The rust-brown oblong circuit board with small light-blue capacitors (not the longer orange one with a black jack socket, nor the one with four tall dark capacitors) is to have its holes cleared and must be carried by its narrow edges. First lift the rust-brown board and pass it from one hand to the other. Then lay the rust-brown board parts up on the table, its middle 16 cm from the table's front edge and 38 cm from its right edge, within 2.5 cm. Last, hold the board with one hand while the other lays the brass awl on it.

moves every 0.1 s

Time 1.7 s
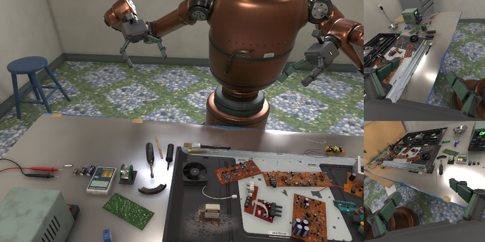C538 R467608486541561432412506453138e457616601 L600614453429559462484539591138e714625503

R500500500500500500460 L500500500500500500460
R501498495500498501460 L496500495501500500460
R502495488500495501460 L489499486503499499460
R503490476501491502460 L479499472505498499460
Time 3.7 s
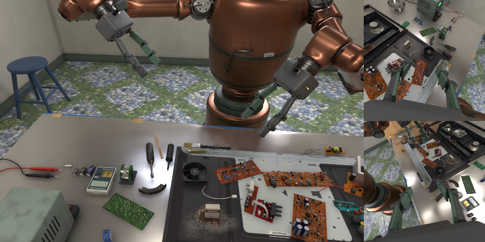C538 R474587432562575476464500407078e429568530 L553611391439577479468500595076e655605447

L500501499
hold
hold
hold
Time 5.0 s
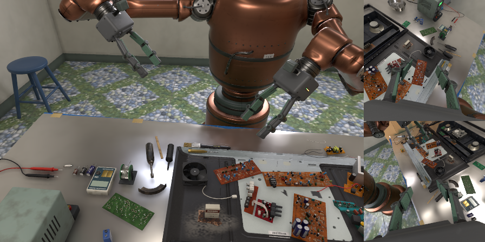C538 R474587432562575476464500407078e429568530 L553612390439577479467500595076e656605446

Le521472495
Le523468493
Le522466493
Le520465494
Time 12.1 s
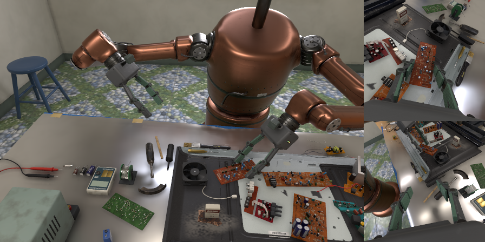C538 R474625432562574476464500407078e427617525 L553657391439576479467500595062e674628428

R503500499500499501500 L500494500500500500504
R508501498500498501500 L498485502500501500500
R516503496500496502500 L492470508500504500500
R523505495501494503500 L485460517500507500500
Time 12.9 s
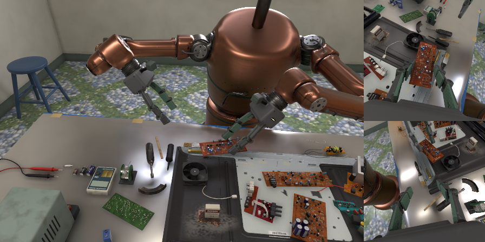C538 R490630428559580487479500402078e427606517 L540642406436577493489500599062e664621424

R535510491501491505500 L459488547500519501500
R533512492500493504500 L462489545500518501500
R529513494500494502500 L470491536500514501500
R524513496500496501500 L479494525500510500500
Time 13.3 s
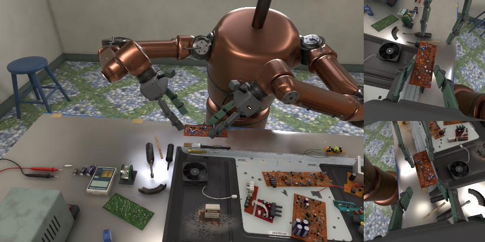C538 R500634425556583494488500401078e429605506 L527638420436576505509500600062e651621421

R518512497 L489496513
R514511498 L496498506501503500500
R510508499499500500500 L499499502501501501500
R506505499
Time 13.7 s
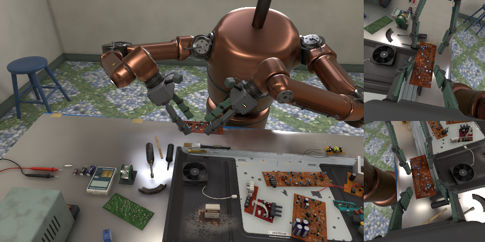C538 R505638424556583494489500401078e430608502 L525638423436576509512499599062e648621421

hold
R501501500
hold
hold
hold
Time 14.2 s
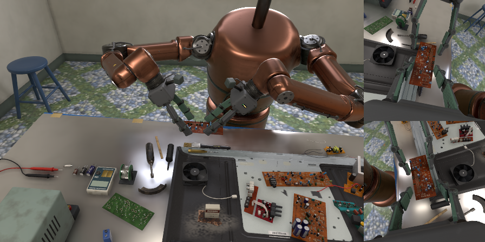C538 R506638424556583494489500401078e430609502 L525638422436576508512499599062e648621421

hold
hold
R500499501
L500498501
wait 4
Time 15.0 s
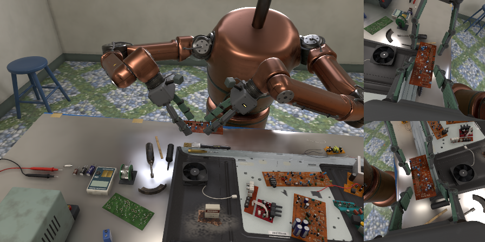C538 R506638424556583494489500401078e430609502 L525638423436576508512499599062e648621421

R501498501501500501500
R502497502
hold
hold
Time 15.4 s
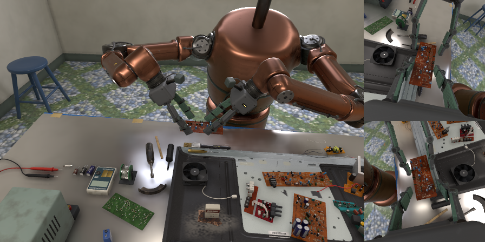C538 R506638425555583494489501401078e430608502 L525637423436576508512499599062e648621421

hold
hold
R500499500500500500477
hold
hold
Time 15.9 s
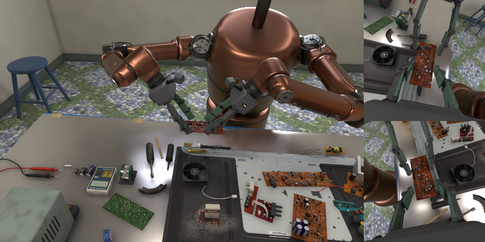C538 R506638425555583494489501401067e430608502 L525638423436576508512499599062e648621421

hold
hold
hold
hold
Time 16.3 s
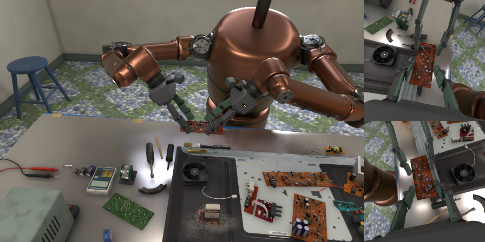C538 R506638425555583495489501401062e430608501 L525638423436576508512499599062e648621421

R500500501500500500504
hold
hold
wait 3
L501499500499500500518
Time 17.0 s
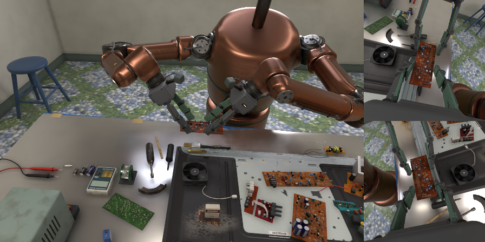C538 R506638425555583495489501401062e430608502 L525638423436576508512499599062e648621421

hold
hold
R501499500
L500500501
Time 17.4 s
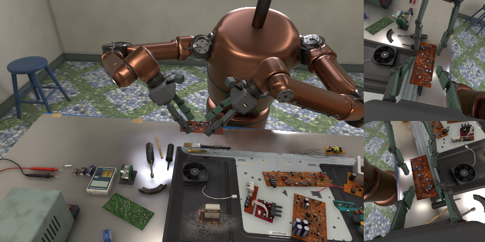C538 R506638425555583495489501401062e430608502 L525637422436576508512500599080e648620421

hold
R496499501
R489499502
R476499503
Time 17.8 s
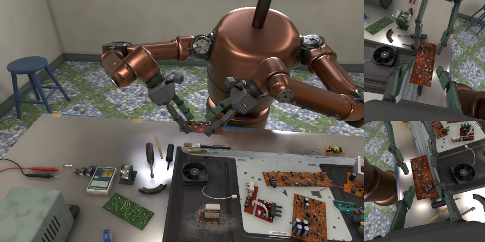C538 R505638425555583495489501401062e430608503 L525638423436576508512500599080e648620421

R460499505
R448499506
R440500508500499501500
R438503509500497501500
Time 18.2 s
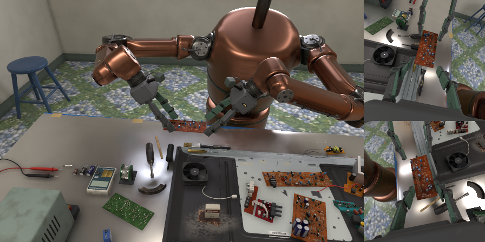C538 R488638427556583494489500401062e428603512 L525637423436576508512500599080e648621421

R437507510500495501500
R438511511500493500500 L499500500
R438512512500492501500 L498502499
R438513512500491501500 L496506497500500501500
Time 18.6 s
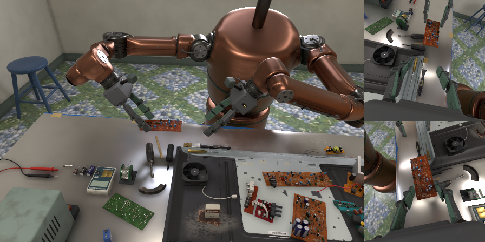C538 R466641430556583498496500400062e427603517 L525638422436576508512500599080e648621421

R438513512501491501500 L494510495501499502500
R438515511501491501500 L491515493501498503500
R439517510501491501500e502502487 L488518492500498504500
R441521508500492501500e502502484 L486520492500498504500
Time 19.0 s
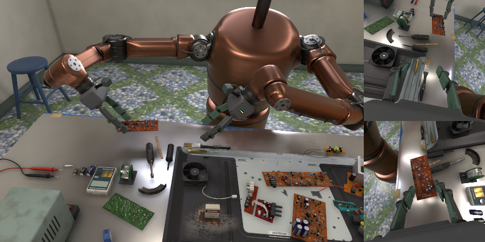C538 R444646434556583504507500400062e427605515 L522642420433574507511500599080e647625422

R442526506500494501500e503508480 L486520491500498504500
R447530502500496501500e504512476 L487519491500498504500
R454531500e505515474 L488517491500498504500
R465527498500498501500e506514476 L490514494
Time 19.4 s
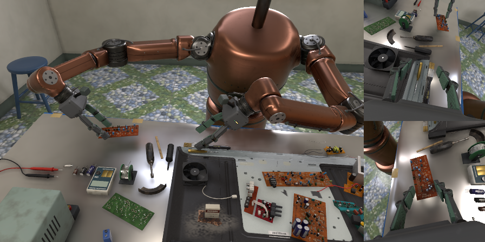C538 R424656435556583507512500401062e429608507 L517649417430571506509500600080e645630423

R477521498 L493510496500499502500
R487513498 L496505498
R495506499 L499502499
hold
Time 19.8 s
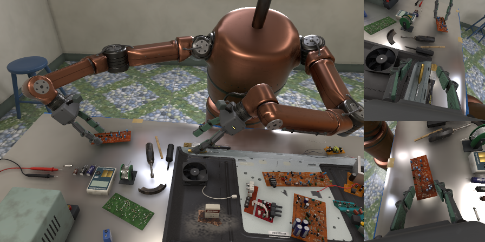C538 R418661435555583508514500401062e430612502 L515652416428570505508500600080e644633424

hold
hold
L501500501500499500460
R501501500 L501501501500499500460
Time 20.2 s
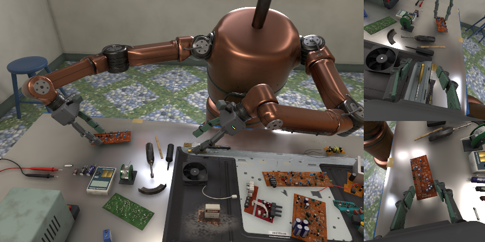C538 R418662435555583508514500401062e430612502 L515653416428570505507500600077e644633424

R501503500 L501503501500499500460
R500504500 L501505501500500501460
R500504501 L501505501500500501460
R500504501 L501503501500500500462
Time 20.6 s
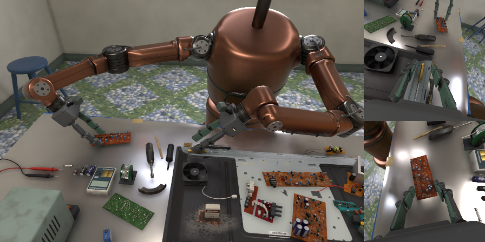C538 R418663435555583508514500401062e430612502 L515654416428569505507500600043e645634424

R501504500
R500503500 L500500500500500500500
R500503500 L500500500
R500503501
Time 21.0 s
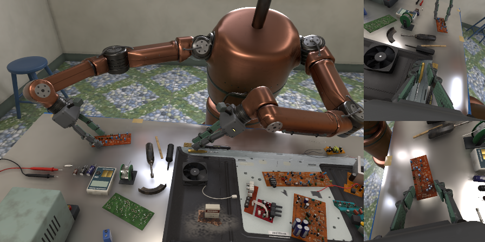C538 R418665434555583508514500401062e430613502 L515655416428569505507500600019e645634424

R501503501
R501504501
R500499500
hold
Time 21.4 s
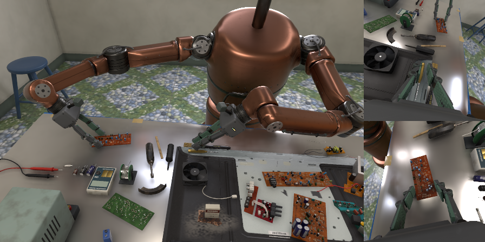C538 R418665434555583508514500401062e430613502 L515655416428569505507500600019e645634424

hold
R501499501
hold
hold
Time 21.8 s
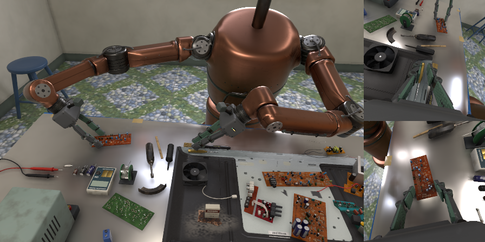C538 R418665435555583507514500401062e430613502 L515655416428569505507500600019e645634424

R500499501500500500510 L501500500
R500499501500500500508 L501503500
L501505500
R501499500 L500506500
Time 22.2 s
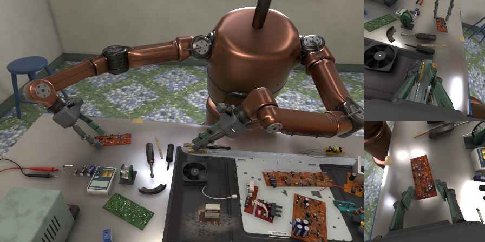C538 R418665435555583508514500401070e430613502 L515656416428569505507500600019e645635424

L500506500
L500506501
L500506501
L500506502
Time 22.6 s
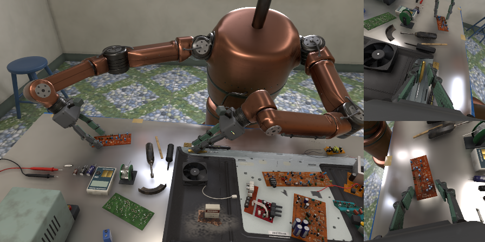C538 R418665435555583508514500401070e430613502 L515658416428569505507500600019e645636425

L501506502
L501506502
L501506502
L501506501
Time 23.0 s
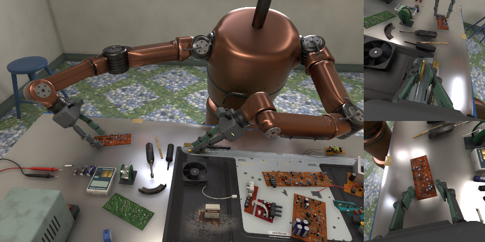C538 R418665435555583508514500401070e430613502 L515660417428569505507500600018e646637425

L501506501
L500507500
L500506500
hold
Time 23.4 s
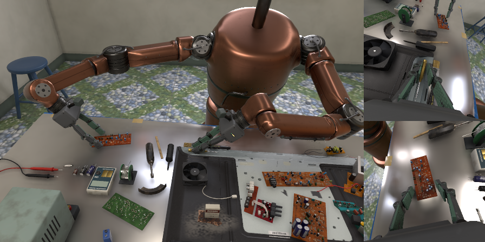C538 R418665435555583507514500401070e430613502 L515661417428569504507501600018e646638425

L500500500
hold
hold
hold
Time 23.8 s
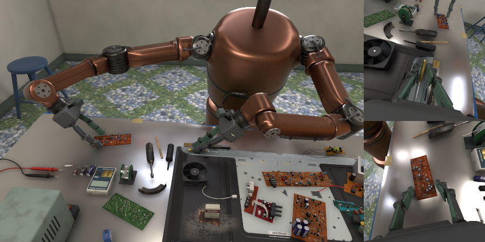C538 R418665435555583508514500401070e430613502 L515661417428569505507500600018e646638425

hold
hold
L500500500500500500489
hold
L500501500
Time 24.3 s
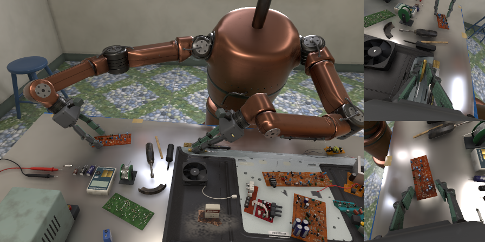C538 R418665435555583508514500401070e430613502 L515661417428569505507500600012e646638425

hold
hold
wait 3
R500499500500500500485 L500493500
L498485501
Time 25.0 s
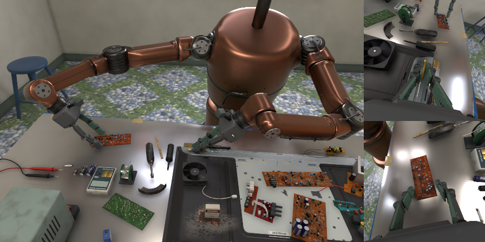C538 R418665435555583508514500401068e430613502 L515660417428569505507500600011e646638425

L489471502500499500500
L478465505500498500500
L462471508500496500500
L449483511500494500500
